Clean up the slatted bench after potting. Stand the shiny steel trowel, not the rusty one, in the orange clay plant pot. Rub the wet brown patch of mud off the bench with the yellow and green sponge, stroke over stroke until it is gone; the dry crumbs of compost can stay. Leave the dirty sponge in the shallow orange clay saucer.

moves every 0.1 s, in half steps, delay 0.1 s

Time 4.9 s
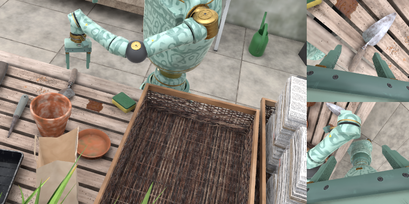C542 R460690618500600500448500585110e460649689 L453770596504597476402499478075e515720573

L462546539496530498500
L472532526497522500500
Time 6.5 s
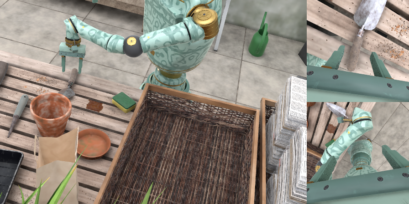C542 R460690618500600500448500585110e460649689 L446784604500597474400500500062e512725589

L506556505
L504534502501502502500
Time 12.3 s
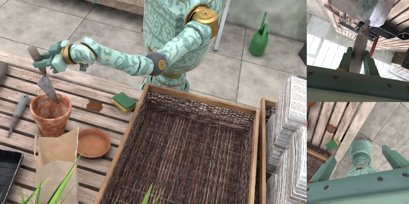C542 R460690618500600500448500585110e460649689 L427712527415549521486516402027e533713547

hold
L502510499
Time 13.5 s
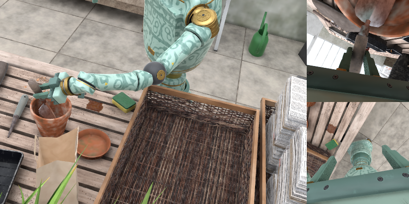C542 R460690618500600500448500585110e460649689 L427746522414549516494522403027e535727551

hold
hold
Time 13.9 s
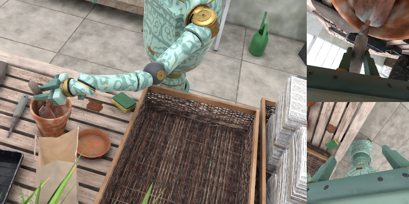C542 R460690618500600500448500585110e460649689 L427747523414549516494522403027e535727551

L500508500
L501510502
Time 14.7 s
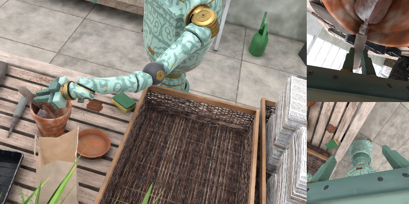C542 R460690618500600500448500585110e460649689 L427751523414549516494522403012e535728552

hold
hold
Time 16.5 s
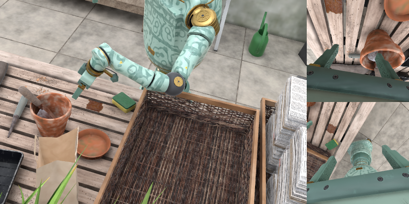C542 R460690618500600500448500585110e460649689 L465754544463592510471499404088e553728540

L559510538483516468500
L559514538483516468500
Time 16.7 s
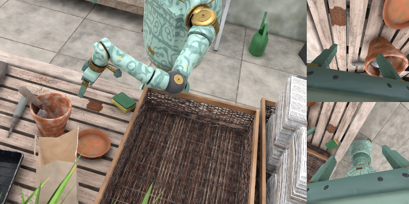C542 R460690618500600500448500585110e460649689 L471755548475597506466497406094e553726538

L560522540483516468500
L559530541484516469500
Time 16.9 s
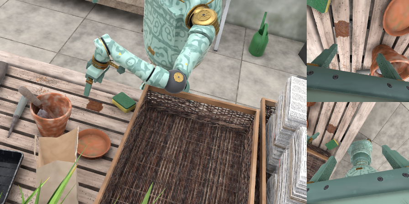C542 R460690618500600500448500585110e460649689 L477757552485599501460495408094e553723537

L561536541485516466500
L563538540485516466500e487490502
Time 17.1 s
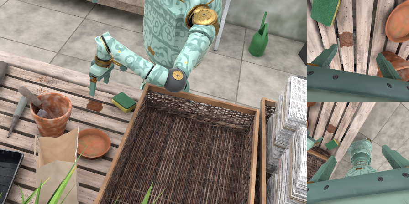C542 R460690618500600500448500585110e460649689 L484761556496600495454494411094e553722537

L561538541483514468500e484492505
L563540543483514468500
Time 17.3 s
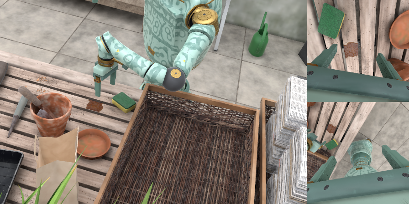C542 R460690618500600500448500585110e460649689 L490765560507599489449495414094e552720537

L560538543484516469500
L559536541484516469500
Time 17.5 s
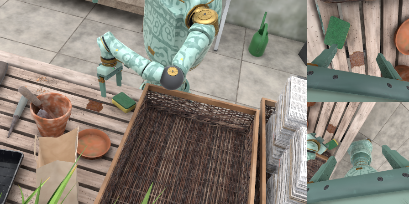C542 R460690618500600500448500585110e460649689 L497769564518597483444495417094e550719537

L557534539484514469500e461474512
L554530535485512471500e458470514
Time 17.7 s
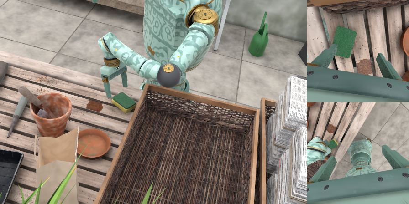C542 R460690618500600500448500585110e460649689 L503773569527593476439497421094e547718538

L541522527489510478500e466476515
L525512516493506488500e477484513
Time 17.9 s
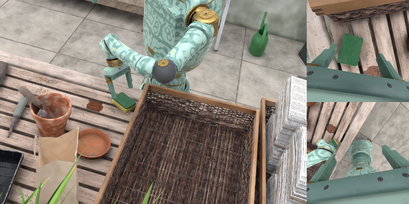C542 R460690618500600500448500585110e460649689 L508776572534589469435499424094e543715540

L512506509498502494500
L505502504
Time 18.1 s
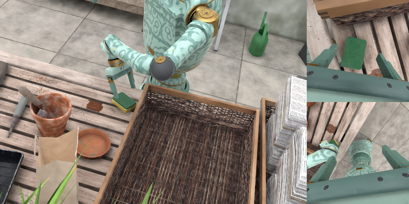C542 R460690618500600500448500585110e460649689 L510777573537587467434499425094e540713541

hold
hold
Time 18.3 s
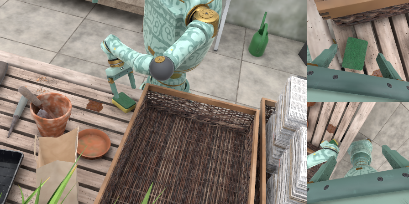C542 R460690618500600500448500585110e460649689 L511778573537587467434500425094e540713542

L501516502500498500500
L504538502500498500490
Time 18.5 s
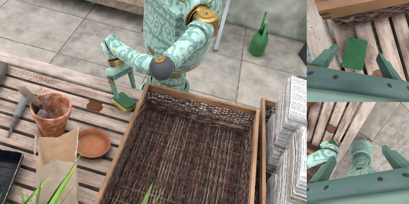C542 R460690618500600500448500585110e460649689 L511778573537587467434500425094e540713542

L507558502500496500500
L506566501500496500494
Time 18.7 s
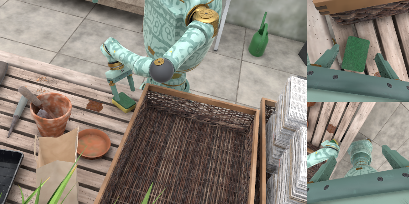C542 R460690618500600500448500585110e460649689 L511783574538587468435500424084e540716542

L503554500
L501534502
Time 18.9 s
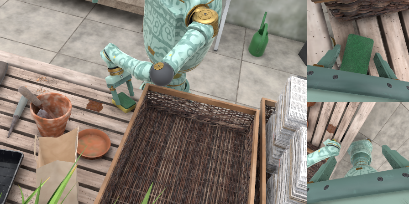C542 R460690618500600500448500585110e460649689 L512790574539586468436501423080e541721543

L501514502
hold
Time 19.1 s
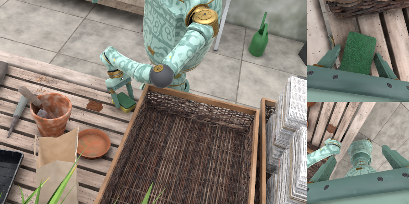C542 R460690618500600500448500585110e460649689 L511793574539586468436500423080e542724544

hold
L501500502500500500460
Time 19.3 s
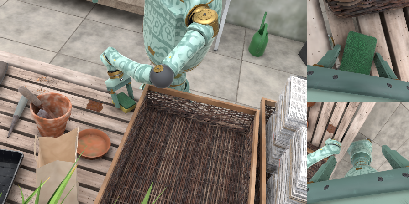C542 R460690618500600500448500585110e460649689 L512793574539587468436500423080e542725544

hold
hold
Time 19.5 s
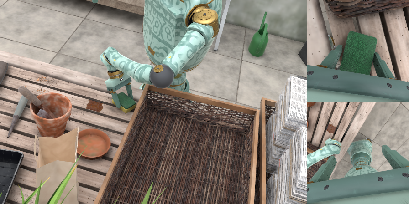C542 R460690618500600500448500585110e460649689 L512793574539587468436500423058e542725544

hold
hold
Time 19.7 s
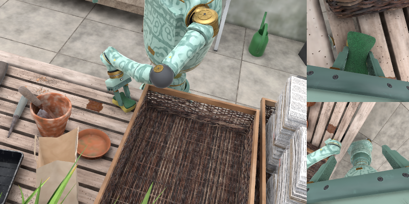C542 R460690618500600500448500585110e460649689 L512793574539587468436500423043e542725544

hold
L494488499500504500500
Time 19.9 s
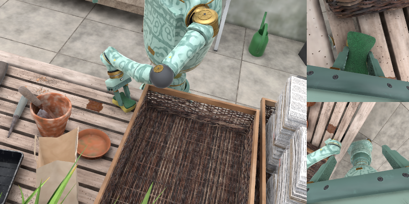C542 R460690618500600500448500585110e460649689 L512793574539587468436500423043e542725545

L483476498500510500500e491492502
L468468497500518500500
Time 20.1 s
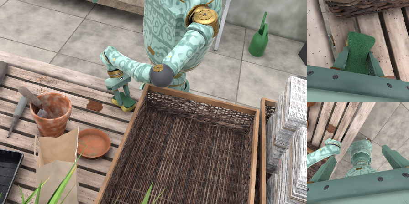C542 R460690618500600500448500585110e460649689 L511791574538587467434500425042e541724544

L456466495500526500500
L448472494500532500500
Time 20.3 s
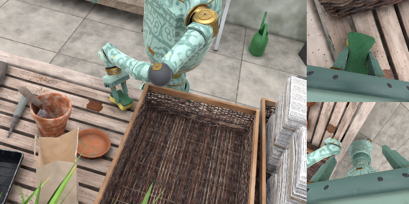C542 R460690618500600500448500585110e460649689 L507788573535587465429500430042e540723545

L445486494500536500500
L444496492500538500500e479502518
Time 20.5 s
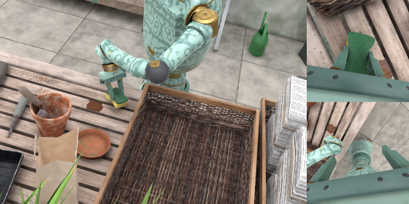C542 R460690618500600500448500585110e460649689 L501786573531587461421501439042e537721546

L442500493498538501500
L442500493498538501500
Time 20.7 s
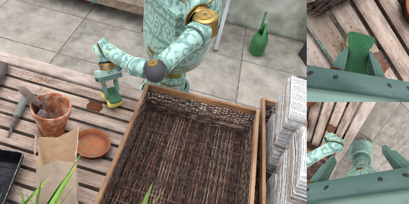C542 R460690618500600500448500585110e460649689 L495785572525587457413501451042e535722548

L444502495500536500500
L444502495500538500500
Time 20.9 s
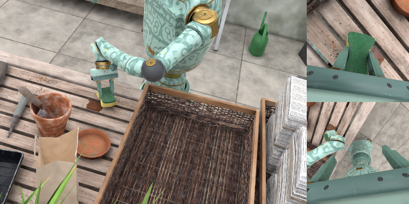C542 R460690618500600500448500585110e460649689 L489786571519586454407501462042e533723551

L444502495501538502500
L444500495501536502500
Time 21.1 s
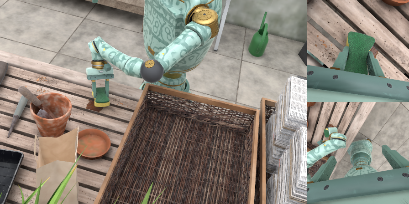C542 R460690618500600500448500585110e460649689 L483786571513586452403501475042e532726553

L444502495498536501500
L445506497498534501500
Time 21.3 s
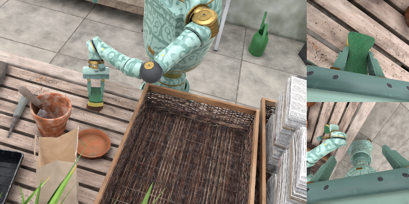C542 R460690618500600500448500585110e460649689 L477786570507587451401501488042e532729555

L448512497501530502500
L453520498501522502500
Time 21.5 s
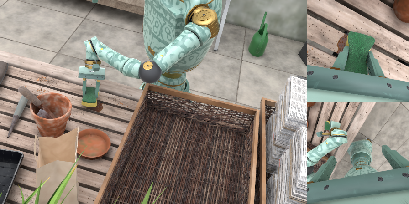C542 R460690618500600500448500585110e460649689 L471787570501586450400501500042e531731558

L459528499500512503500e492524529
L470526500e493522528
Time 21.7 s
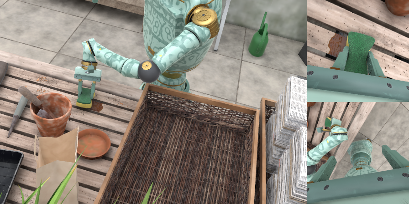C542 R460690618500600500448500585110e460649689 L466789569497587450400501507042e530733560

L484520499
L492508499
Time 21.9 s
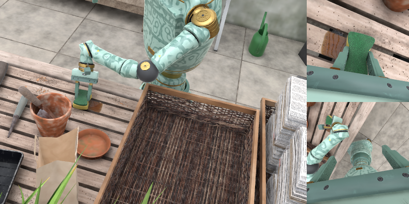C542 R459690618500600500448500585110e460649689 L463792569496586450400500508042e529735563

L498504501
hold
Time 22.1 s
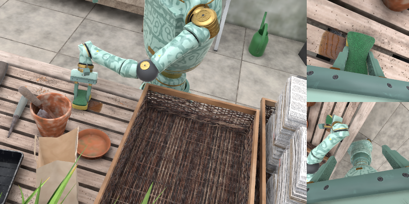C542 R460690618499600500448500585110e460649689 L462792569496586450400500508042e528735564

hold
hold
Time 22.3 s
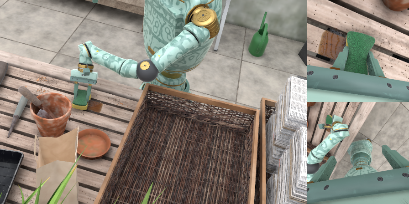C542 R460690618500600500448500585110e460649689 L462793569496586450400500508042e528735564

hold
L504502499
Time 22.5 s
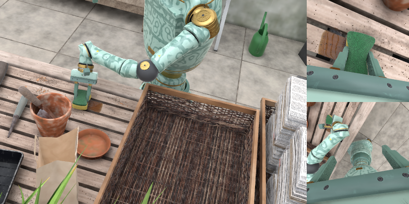C542 R460690618500600500448500585110e460649689 L462793569496586450400500508042e528735564

L525502493
L550502487
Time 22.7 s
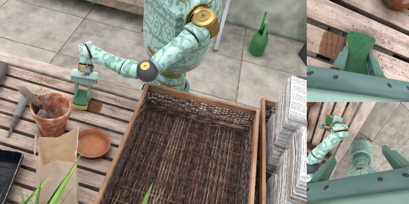C542 R460690618500600500448500585110e460649689 L463793569496586450400500508042e529735564

L577502479
L592504476
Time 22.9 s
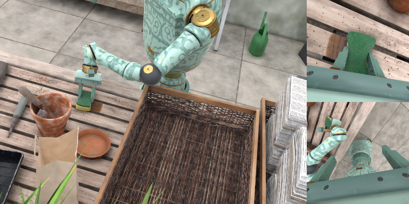C542 R459690618500600500448500585110e460649689 L469793568495587450400499508042e532737560

L601504474
L592504476500500497500
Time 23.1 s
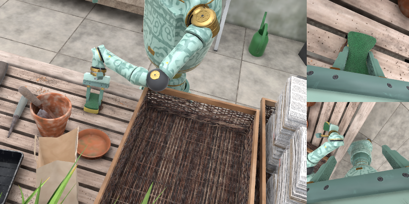C542 R460690618500600500448500585110e460649689 L479793565495587450400499508042e540738554

L548504487
L493504498
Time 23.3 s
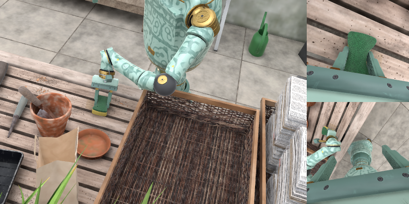C542 R460690618500600500448500585110e460649689 L487793563495587450400499508043e547738549

L444504509
L416502516
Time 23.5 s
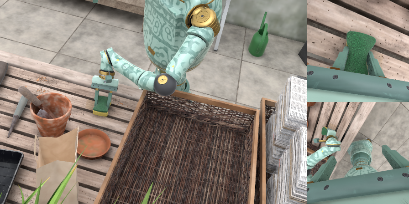C542 R460690618500600500448500585110e460649689 L485793563496587450400500508043e547738549

L403500518
L410500518
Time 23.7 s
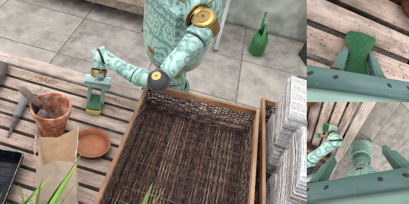C542 R460690618499600500448500585110e460649688 L475793565497587450400501508043e541738554

L458500507
L514502492
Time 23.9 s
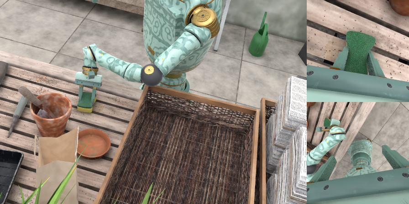C542 R460690618500600500448500585110e460649689 L467793567497587450400501508043e533737560

L560502480
L587502472
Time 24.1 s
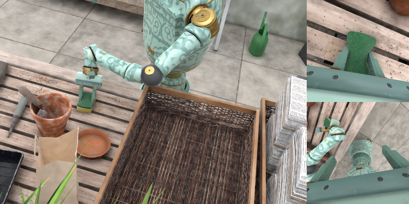C542 R459690618500600500448500585110e460649689 L470793566496587450400500508043e534737559

L598504471
L598504471
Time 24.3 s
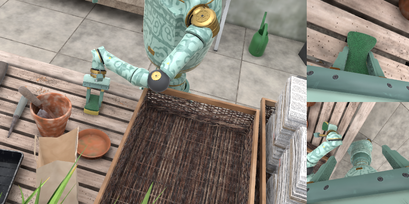C542 R460690618500600500448500585110e460649689 L479793563495587450400499508043e541738553

L589504475
L573504480
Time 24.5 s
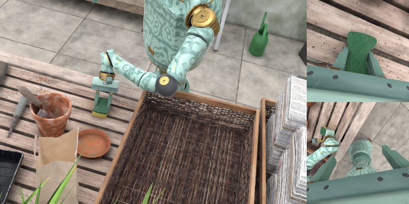C542 R460690618500600500448500585110e460649689 L489793560495587450400499508043e549738548

L543504487
hold
